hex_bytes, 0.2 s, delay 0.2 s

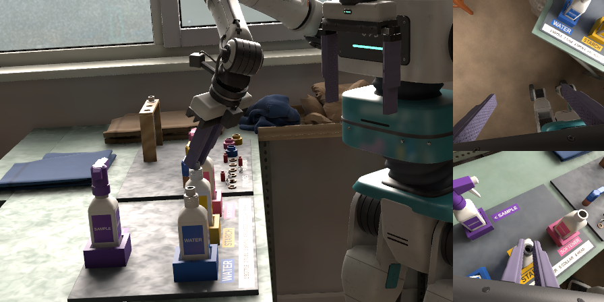R -90 424 1452, -41 84 36, 65 0 76, 17. L 209 277 1241, 0 100 0, -57 0 82, 128. Base. Camera 610, -2 27 96, 100 6 0

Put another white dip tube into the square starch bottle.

8048007FC800800800C00800800800800800800000800800800
